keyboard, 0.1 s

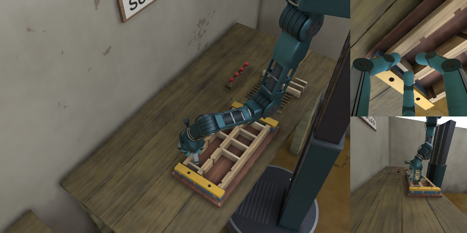R -9 1168 767, 6 100 5, 95 -4 -32, 31, tips 0 -24 153, 19 11 153, -21 12 153. Base. Camera 1260, -6 77 64, 100 7 0

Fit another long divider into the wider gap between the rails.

> d4 r1 w16 e4 x2
